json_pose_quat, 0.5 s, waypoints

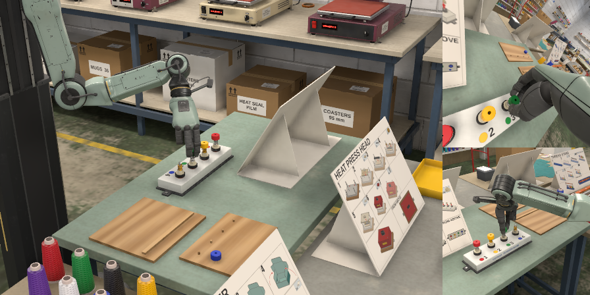R 460 199 100, 1 1 -100, 67 -74 0, 19, tips 19 37 148, 31 75 150, 8 75 150, -14 51 67. Base. Camera 1587 -1248 988, -52 74 -43, 82 57 -2
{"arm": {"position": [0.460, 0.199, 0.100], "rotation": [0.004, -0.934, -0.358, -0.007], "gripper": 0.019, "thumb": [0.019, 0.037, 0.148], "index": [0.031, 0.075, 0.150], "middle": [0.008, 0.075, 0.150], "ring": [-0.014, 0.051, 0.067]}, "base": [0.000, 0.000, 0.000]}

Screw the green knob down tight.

{"arm": {"rotation": [0.001, -0.976, -0.217, 0.000], "gripper": 0.004, "thumb": [0.020, 0.047, 0.145], "index": [0.030, 0.069, 0.148], "middle": [0.007, 0.069, 0.147], "ring": [-0.014, 0.051, 0.068]}}
